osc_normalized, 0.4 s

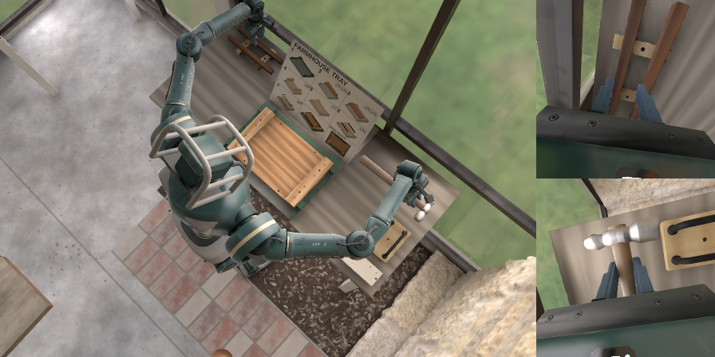R 596 -415 89, 7 -38 -92, -98 -19 1, 24. L 555 479 89, -2 -2 -100, -98 -20 2, 36. Base. Camera 24 -462 1744, 12 26 -96, 80 -60 -6

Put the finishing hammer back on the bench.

[0.143, 0.019, -0.259, 0.000, 0.000, 0.000, 1.00, 0.036, 0.029, -0.096, 0.021, -0.015, -0.016, 0.35, 0.000, 0.000, 0.000]
